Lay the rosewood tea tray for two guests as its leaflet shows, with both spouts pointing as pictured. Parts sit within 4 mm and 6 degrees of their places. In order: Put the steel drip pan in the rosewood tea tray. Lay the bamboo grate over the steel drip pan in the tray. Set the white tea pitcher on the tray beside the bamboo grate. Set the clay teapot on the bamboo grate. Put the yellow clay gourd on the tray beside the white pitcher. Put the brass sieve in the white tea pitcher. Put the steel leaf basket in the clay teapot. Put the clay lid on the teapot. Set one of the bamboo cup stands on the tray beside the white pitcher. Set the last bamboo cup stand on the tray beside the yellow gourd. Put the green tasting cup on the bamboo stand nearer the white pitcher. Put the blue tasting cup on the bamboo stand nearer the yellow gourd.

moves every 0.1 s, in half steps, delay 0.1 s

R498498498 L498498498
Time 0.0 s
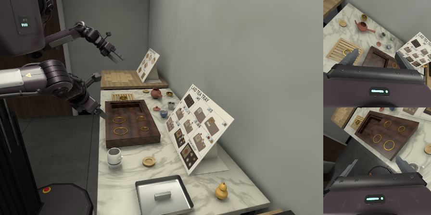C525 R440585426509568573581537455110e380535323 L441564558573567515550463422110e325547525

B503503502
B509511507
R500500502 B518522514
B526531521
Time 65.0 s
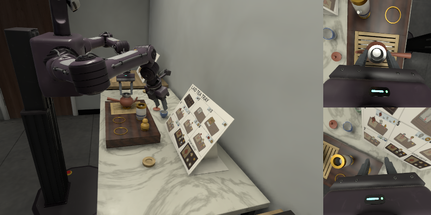C525 R510597462529591530572500431044e455535376 L455610526510593464404500473054e405539611

hold
hold
L498500500500500500516
hold
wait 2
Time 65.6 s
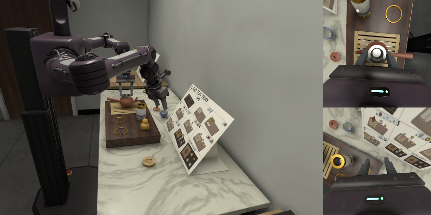C525 R510597462529591530572500431044e455535376 L455611526510593464404500473057e405540611

hold
hold
R497500505500500500497 L498496502
R495506523500498500500 L497480508500498498500
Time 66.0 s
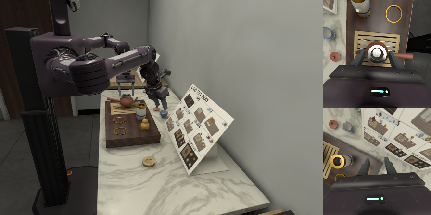C525 R509597463529591530572500431044e455535376 L455610526510593464404500473070e405540611

R493514548500494498500 L497466521500494498500
R492524572500492498500 L501470552500488500500
R490530588502488500500e553492561 L508482582500480500508
R490532598502484500500 L510494598498474500500
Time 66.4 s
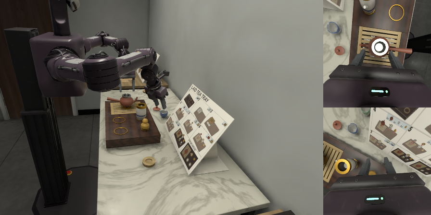C525 R508602477527591533576500436041e464534385 L456605537514592465407501464070e394539614

R488530599502482498500 L510504602498470500500
R486530599502482498500 L512510601500468500500
R488528599504482497500 L514512599500466498500
R489528596504480499500 L513516595500464498500
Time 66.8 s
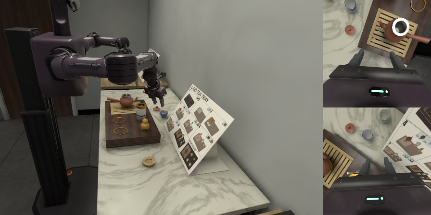C525 R506609500524590537585500447041e475535402 L459607560523592468418500442078e378542616

R487528595502480500500e532510584 L513516593500466500500
R487528597502480498500e526508587 L513516591500466500500
R487528597504480497500e521512588 L515518589500464498500
R487528597504482499500 L512518587500464498500
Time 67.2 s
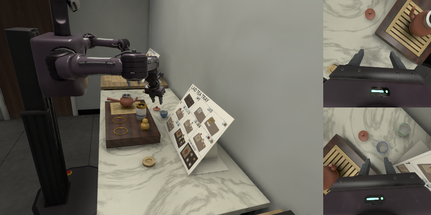C525 R503617525517589542593500462041e481537421 L463612584532591476440500420078e369544616

R489530594502484500500 L512518585500466498500
R490534588502484498500 L514520587502466498500
R491538582504486499500 L515522589502464498500
R496538559502490500500 L515522591500464500500
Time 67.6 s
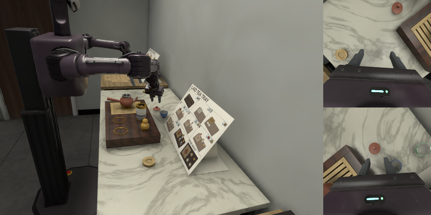C525 R502624543513589545596500472041e482543440 L466616602538591484460501408078e365545615

R501532534502494498500 L515524593500466500500
R500518514 L517528593502468498500
L517532593502468498500
Re501502504 L517534591500470498500e533498503
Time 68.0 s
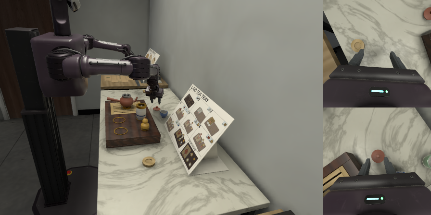C525 R502629548512588545597500475041e481545446 L470623623541591494485500401078e368546616

Re501502504 L518536582500474498500e539498503
L519536560502482498500e537502505
R500500498 L515532532502488500500
L510514513
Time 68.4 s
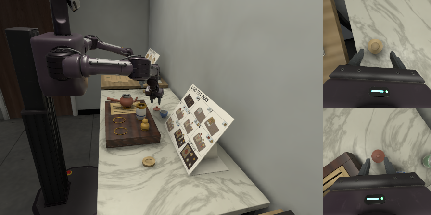C525 R502629548512588545597500475041e481546445 L474631638542591500500500400078e375546616

hold
hold
hold
hold
